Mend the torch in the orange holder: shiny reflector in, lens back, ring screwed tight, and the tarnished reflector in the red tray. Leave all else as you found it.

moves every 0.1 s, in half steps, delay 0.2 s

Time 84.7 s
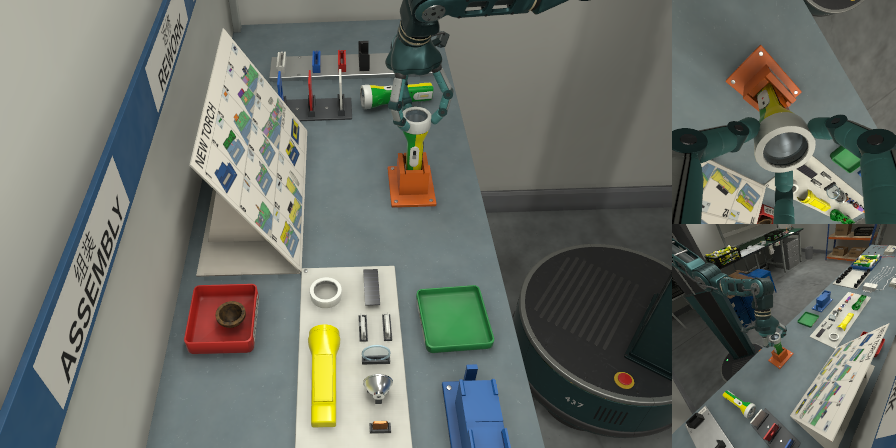C546 R531675489502597476511476404051t500466652i529517652m471517652e596610501

R501498498500618500500
R501500498500618500500
R501500498498618501500
R501498498498618501500
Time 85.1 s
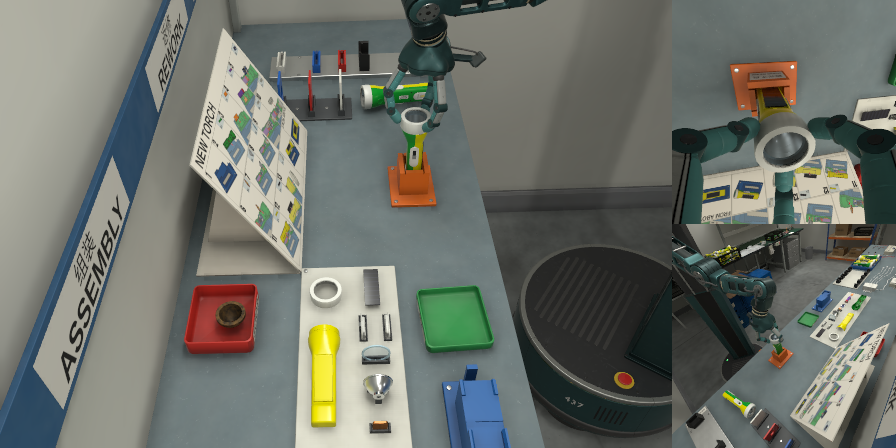C546 R531675489484597483434476429051t500466652i529517652m471517652e593604501

R499500498500620500500
R498500499500620500500
R498500499501620502500
R498500499499618502500
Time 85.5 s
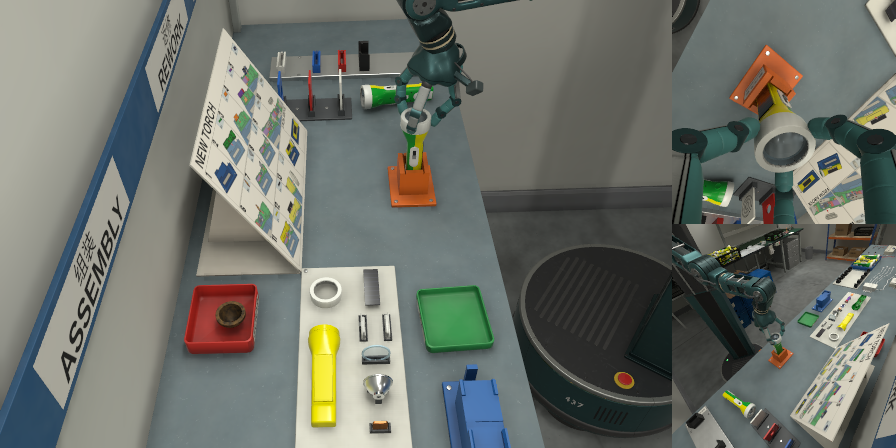C546 R531675489476597502403476504051t500466652i529517652m471517652e591602502

R498500499498618501500
R496500499500620500500
R496500501500620500500m525484488
R496500501501616502500m525484488
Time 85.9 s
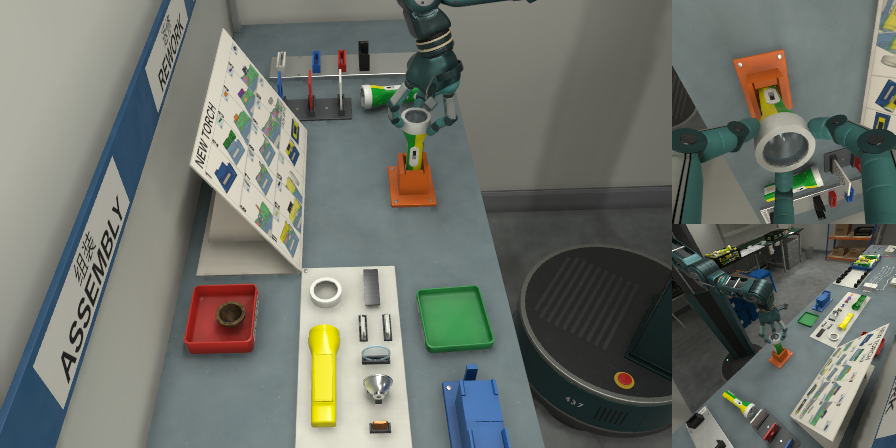C546 R531675489486597519441476577051t500466652i529517652m471517652e593606503

R498500501501602502500m525484488
R498500501500584500500m525484488
R499500502500560500500m525484488
R501500502501540502500m525484488
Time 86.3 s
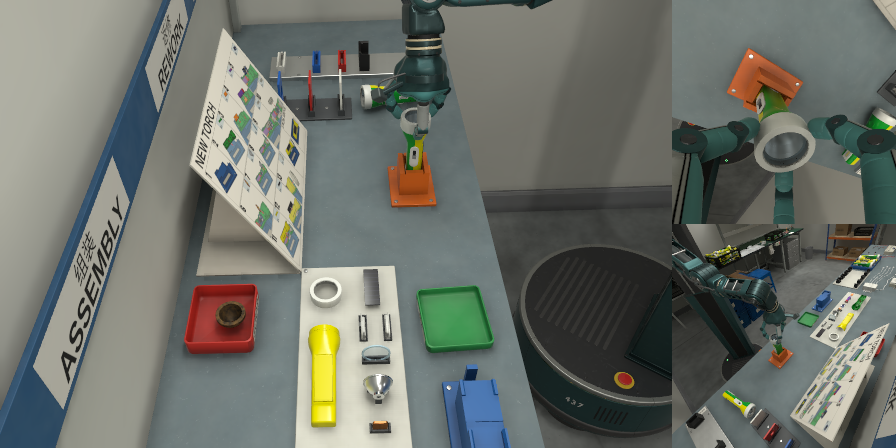C546 R531675489503597524509476597051t500466652i529517652m471517652e596610504

R501500502502530501500m525484488
R501500502502526499500m525484488
R501500502502526499500m525484488
R501500502500528500500m525483488
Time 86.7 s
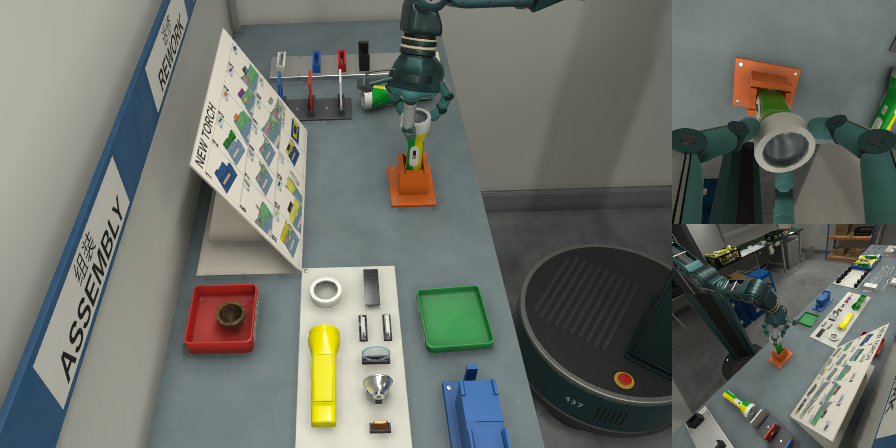C546 R531675489508597522533476591051t500466652i529517652m471517652e597612504

R501500502500528500500m525483488
R501500502502528499500m525483488
R501500502502530499500m525483488
R501500502500530500500m525483488
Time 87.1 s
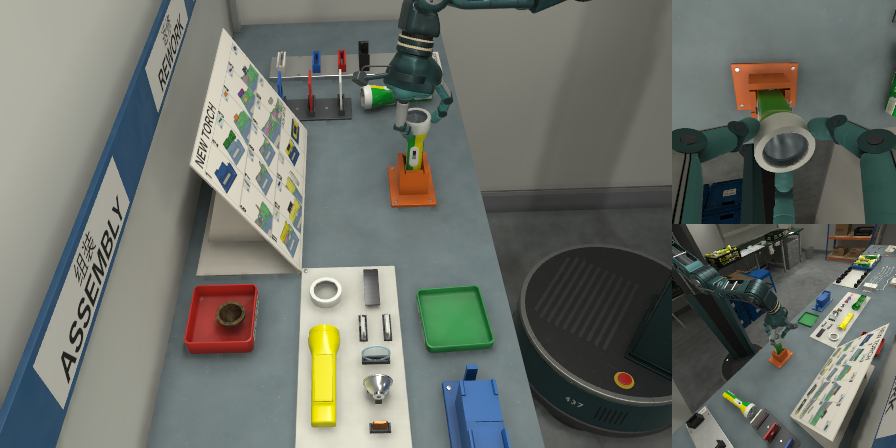C546 R531675489512597520551476583051t500466652i529517651m471517652e597612504

R501498502500528500500m525483488
R501498502502528499500m524483488
R501500502502530499500m524483488
R501498502500530500500m524483488
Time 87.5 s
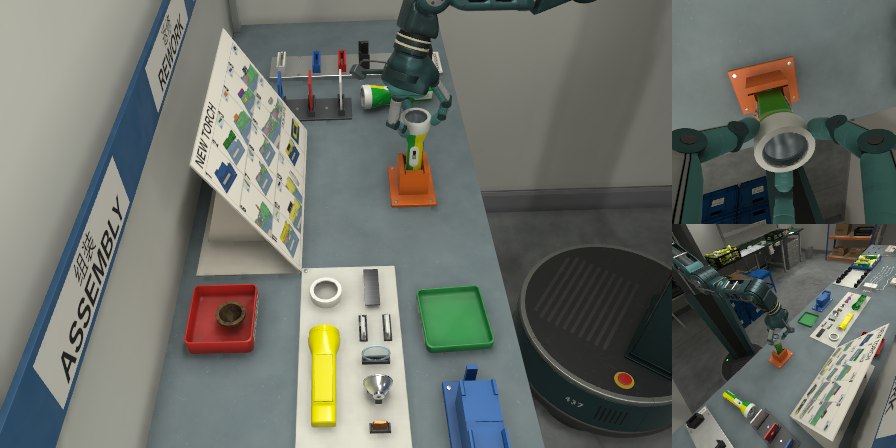C546 R531675489516597517566476571051t500466652i529517651m471517652e598613504

R502500499500494500500m524483488
Ri477486490m525483488
R502498501i477486490m524483488
Rm524483488
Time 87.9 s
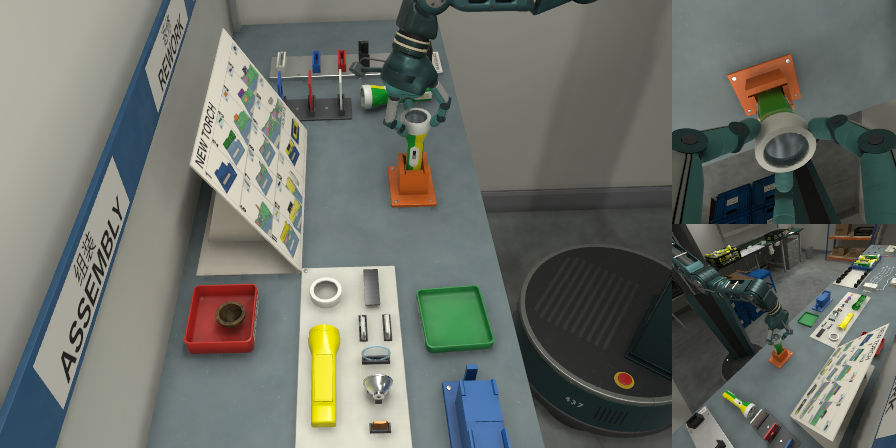C546 R530675489516597517567477571050t500467652i529517651m470517652e598613504

Rm525483488
Rt500520493m525483488
Rt500513496i484491495m517488494
Rt500503499i496498499m504497499
Rt500499500i501500500m499500500
